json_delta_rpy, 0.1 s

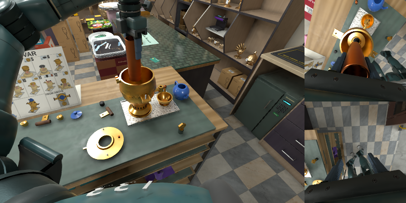R 336 -288 311, -1 0 -100, -57 -82 0, 72. L 530 289 317, 0 1 -100, -48 -88 -1, 51. Base. Head 23 44. Camera 105 33 544, 66 28 -70, 39 -92 0

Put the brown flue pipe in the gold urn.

{"left": {"position": {"x": 1.0, "y": -2.3, "z": -13.8}, "rotation": {"roll": 0.1, "pitch": 0.1, "yaw": -0.4}, "grip": 0.37}}
